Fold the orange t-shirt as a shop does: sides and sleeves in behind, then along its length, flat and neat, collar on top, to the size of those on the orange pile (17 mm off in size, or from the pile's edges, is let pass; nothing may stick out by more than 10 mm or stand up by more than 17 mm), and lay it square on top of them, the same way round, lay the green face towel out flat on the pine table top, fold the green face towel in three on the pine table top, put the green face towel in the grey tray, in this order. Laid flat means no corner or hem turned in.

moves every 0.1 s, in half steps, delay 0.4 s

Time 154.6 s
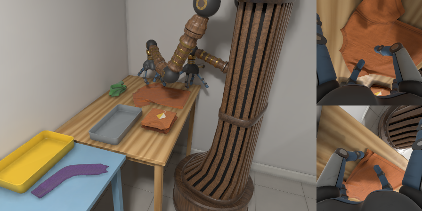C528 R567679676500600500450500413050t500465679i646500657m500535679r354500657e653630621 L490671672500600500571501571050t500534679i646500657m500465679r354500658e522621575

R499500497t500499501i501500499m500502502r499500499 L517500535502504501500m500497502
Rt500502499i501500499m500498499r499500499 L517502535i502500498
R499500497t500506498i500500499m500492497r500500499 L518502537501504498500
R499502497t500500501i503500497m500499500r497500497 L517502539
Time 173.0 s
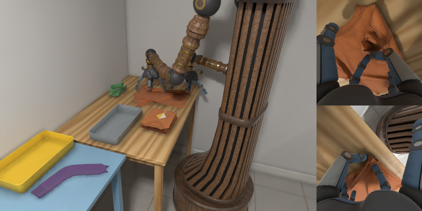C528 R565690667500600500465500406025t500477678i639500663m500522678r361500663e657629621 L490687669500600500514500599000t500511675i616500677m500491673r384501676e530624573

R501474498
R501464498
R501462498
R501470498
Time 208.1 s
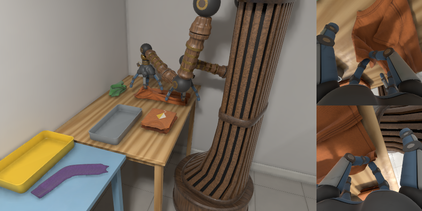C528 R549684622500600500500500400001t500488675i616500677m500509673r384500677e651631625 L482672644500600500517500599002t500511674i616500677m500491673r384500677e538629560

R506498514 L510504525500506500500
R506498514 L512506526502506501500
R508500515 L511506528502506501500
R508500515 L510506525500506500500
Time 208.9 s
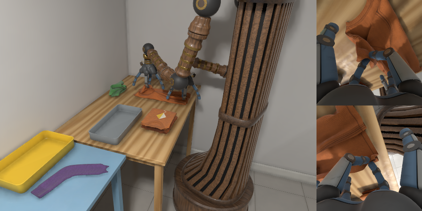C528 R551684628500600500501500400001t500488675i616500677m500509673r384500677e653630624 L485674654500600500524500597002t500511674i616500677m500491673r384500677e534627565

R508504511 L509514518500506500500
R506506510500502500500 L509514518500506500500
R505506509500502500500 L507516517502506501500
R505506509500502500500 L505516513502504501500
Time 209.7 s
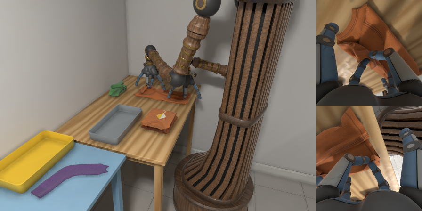C528 R553686634500600500499500400001t500488675i616500677m500509673r384500677e656630623 L489680665500600500535501594002t500511674i616500677m499491673r384500677e531625571

R503504504 L505512504500504500500
R503504504502502501500 L503508504
L501504503
hold
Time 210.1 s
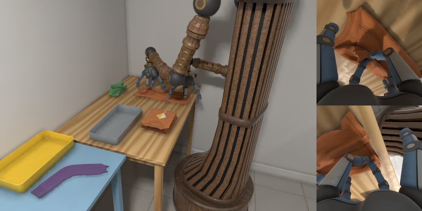C528 R554688635500600500497500400001t500488675i616500677m500509673r384500677e656630623 L490684667500600500538500593002t500511674i616500677m499491673r384500677e530624572

hold
hold
hold
R501500498 L500500496
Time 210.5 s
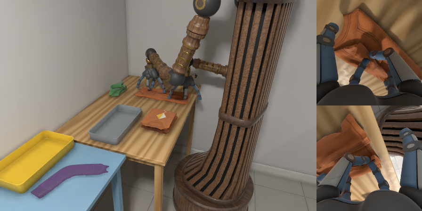C528 R554689636500600500496500400001t500488675i616500677m500509673r384500677e657629623 L490686668500600500539500592002t500511674i616500677m499491673r384500677e530624572

L499502493
R501500498 L499504493
R501502498 L501504494
hold
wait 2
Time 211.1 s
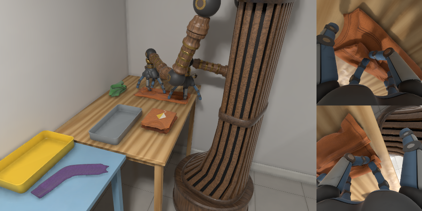C528 R554689636500600500496500400001t500488675i616500677m500509673r384500677e657629623 L490686668500600500539500592002t500511674i616500677m499491673r384500677e530624572

hold
Rt500502499i506500497m500497498r494500497 Lt500499499i506500497m501504498r494500497
R503498499t500497502i517500491m500504502r483500491 L501498498t500504502i519500489m501496502r483500491
R503488499t500493504i524500485m500510505r476500485 L501488498t500507504i522500487m501491505r478500486
R501476498t500492504i521500486m500511506r479500486 L501476498t500507504i522500486m500490505r479500486
R501468498i514500490r486500489 L501468498i514500489r486500489
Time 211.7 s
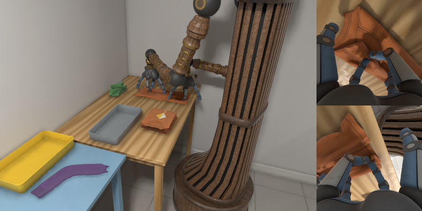C528 R554689636500600500496500400001t500488675i616500677m500509673r384500677e657629623 L490687667500600500539500592002t500511674i616500677m499491673r384500677e531625572

R501468498t500498501i508500493m500503502r492500493 L501466498r491500493e488496503
R501472498 L502470501
R500478500r496500496 L500478500i502500499
R500488500i504500496 L501488498
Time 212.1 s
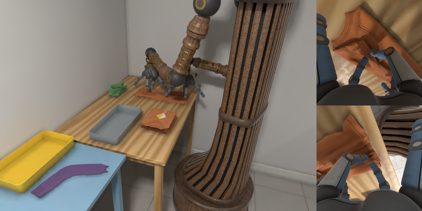C528 R554686636500600500496500400017t500481679i641500662m500518678r359500662e657629623 L490684667500600500539500592017t500519678i641500662m500482678r360500663e530625572

R501496498
Rr497500497
hold
hold
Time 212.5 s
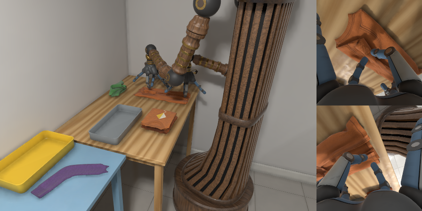C528 R554681636500600500496500400020t500480679i643500660m500520679r358500661e656630623 L490679667500600500539500592020t500520679i646500657m500481679r354500658e529624572

R505498498499502502500t500499500m500501500r497500497 Lt500498500m500501500
R511496496499504502500t500494500m500506500 L500498500t500499499
R516496494500506500500t500490500m500510500r497500497 Lt500495498i498500501m500507497r502500501
R518496495500508500500r497500497 L499498497t500497500i500500499m500503500r500500499
R520496496500510500500t500496500m500505500r497500497 Lt500497499i499500500m500505498r501500500
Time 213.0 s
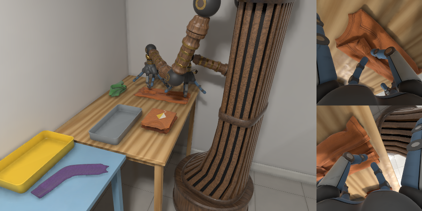C528 R554680636500600500496500400020t500480679i643500660m500520679r359500662e656630623 L490678667500600500539500592020t500520679i646500658m500481679r354500658e529624572

R520496494500512500500r494500494 L499498497t500501501i502500499m500499501r498500499
R520496494500512500500 L499498497t500499499i501500500m500502499r499500500
R520496494500512500500 L498498495t500494497i496500504m500508496r504500504
R520496496500512500500 L498498495t500500501i499500501m500499500r501500501
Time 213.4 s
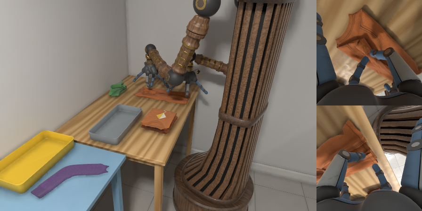C528 R558679635499600500491500400038t500471679i643500660m500528679r361500663e659629622 L489678667500600500539500592012t500516678i644500658m500485678r356500658e529624572

R519496498500514500500 L498498495t500498499i498500501m500504498r502500501
R516496499500516500500 L496498494500502500500t500495497i495500504m500508496r505500504
R514496498500520500500 L495500491500504500500t500501501i502500498m500497502r498500498
R513496500501524498500 L494500486500504500500t500499500i499500501m500499500r501500501
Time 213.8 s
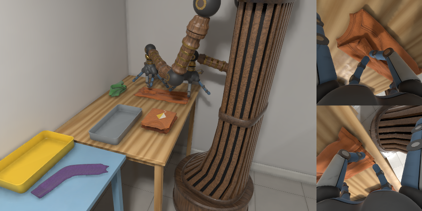C528 R562679634499600500481500402039t500470679i643500660m500529679r360500663e663628620 L489678666500600500539500592004t500512676i644500659m500489675r356500659e529624572

R513496500501526498500 L490502480500506500500t500505503i504500496m500492504r496500496
R513496502500526500500 L488504474500506500500m500495503
R512496503500528500500 L487506472500506500500
R512496503500530500500e500496478 L487506472499508502500
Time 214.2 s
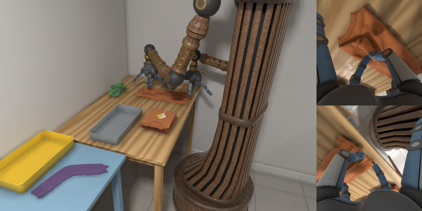C528 R565678634499600500468500405039t500470679i643500660m500529679r360500663e666626617 L488678665500600500541500591002t500512677i643500660m500490675r357500660e529624571

R510496503500528500500 L486506473499508502500
R507498503500528500500 L489506477500506500500
R506498505500528500500 L492508480500506500500
R505498504500526500500 L494508486
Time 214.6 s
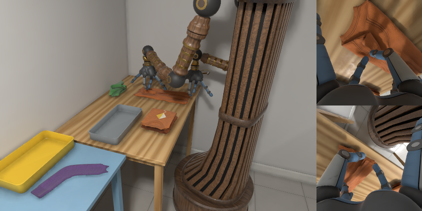C528 R568677635500600500448500415039t500470679i643500660m500529679r360500663e668625614 L485679660500600500545500589011t500515678i645500658m500485678r355500658e530625568

R505500504500526500500 L495508491
R505500504500526500500 L497510492
R503500504500524500500 L498512495
R503500504500522500500 L500514496
